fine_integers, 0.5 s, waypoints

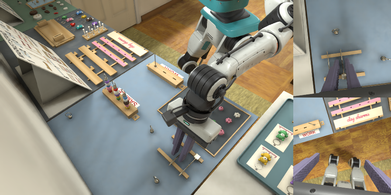R 367 68 262, 0 0 -100, 0 -100 0, 128. L 532 641 26, 23 10 -97, 41 -91 0, 16. Base. Camera 650 843 565, -13 -63 -77, -95 30 -8
36650,6848,26165,-31413,11,-26,12800,53203,64054,2596,-29949,-6437,-3881,1649,0,0,0

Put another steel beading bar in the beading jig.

36652,6847,26167,-31414,12,-23,12800,53349,64070,1641,-29929,-6427,-3879,49,25,6,0
